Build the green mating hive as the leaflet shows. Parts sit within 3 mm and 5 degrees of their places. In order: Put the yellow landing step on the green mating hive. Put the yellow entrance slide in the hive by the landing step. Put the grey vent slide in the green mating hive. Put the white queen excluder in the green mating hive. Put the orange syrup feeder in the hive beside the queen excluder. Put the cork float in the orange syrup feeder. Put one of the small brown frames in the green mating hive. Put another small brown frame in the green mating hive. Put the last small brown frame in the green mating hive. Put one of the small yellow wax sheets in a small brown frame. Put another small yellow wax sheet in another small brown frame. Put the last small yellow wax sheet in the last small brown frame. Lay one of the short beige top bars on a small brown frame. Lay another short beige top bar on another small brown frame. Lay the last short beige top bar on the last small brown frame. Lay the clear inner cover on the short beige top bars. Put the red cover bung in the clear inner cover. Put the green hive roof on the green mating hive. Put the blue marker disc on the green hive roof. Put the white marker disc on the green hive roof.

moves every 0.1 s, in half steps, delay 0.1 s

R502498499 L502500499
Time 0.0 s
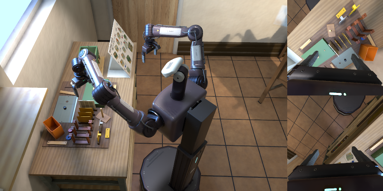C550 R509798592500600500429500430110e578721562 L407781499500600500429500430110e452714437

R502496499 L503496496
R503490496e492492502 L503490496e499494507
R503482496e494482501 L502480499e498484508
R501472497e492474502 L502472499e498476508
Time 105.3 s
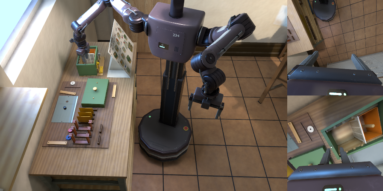C550 R388807595500600500537500593034e444696626 L563714409500600500593500462110e602647474

R511502396500530500500
R511504396500530500500
R511504396498530500504e457524457
R511502396498530500500e456522450
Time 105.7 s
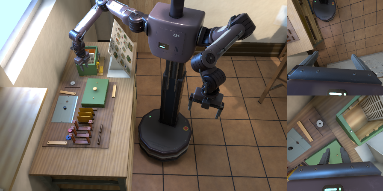C550 R390808569500600500559500581038e434702617 L563714409500600500593500462110e602647474

R511500396500530502503e453516441
R512502398500530500500
R513502396500530500500
R511502396500530500500
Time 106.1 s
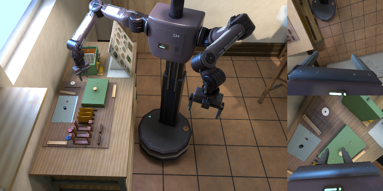C550 R392809548500600500574500567041e426704607 L563714409500600500593500462110e602647474

R511502396500530500504
R511502396500530500500
R511502396500530500500
R510502398498530501500e476500404
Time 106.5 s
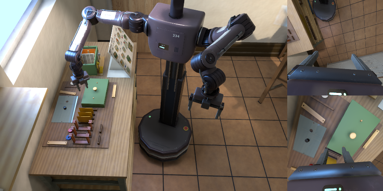C550 R394810522500600501588499547045e416705584 L563714409500600500593500462110e603647474

R513502396498530501505
R511500396500530500500
R512502398500528500500
R510502398500528502500
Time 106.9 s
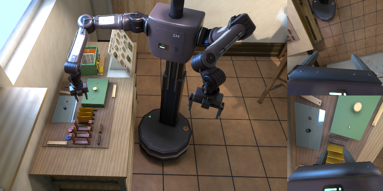C550 R396811499500600500597500526050e415706562 L563714409500600500593500462110e603647474

R510500398500528500504
R512500408500526500500
R511500420498524501500
R508500440498518501500
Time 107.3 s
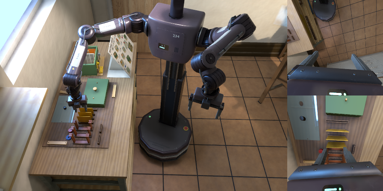C550 R397811480500600500600500508054e417709546 L563714409500600500593500462110e603647474

R507498454500514500500
R504500468500510500500
R504500474500508502500
R503498486
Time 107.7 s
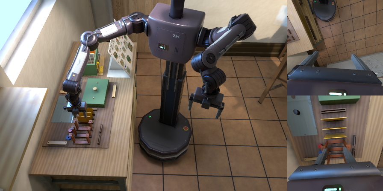C550 R398812469500600500600500497054e423712533 L564714409500600500593500462110e603647475

hold
hold
R503496503
hold
